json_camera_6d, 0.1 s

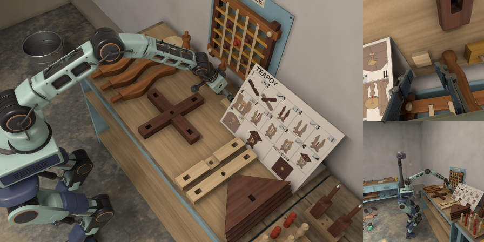R 191 -114 1526, 44 33 83, -56 -62 54, 59. Base. Camera 1247, 1 -59 -81
{"arm": {"position": [0.191, -0.114, 1.526], "rotation": [-0.699, 0.710, 0.088, -0.563, -0.622, 0.544], "gripper": 0.059}, "base": [0.000, 0.000, 0.000]}

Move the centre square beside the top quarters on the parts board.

{"arm": {"position": [0.193, -0.112, 1.527], "rotation": [-0.693, 0.715, 0.091, -0.569, -0.620, 0.540], "gripper": 0.059}, "base": [0.000, 0.000, 0.000]}
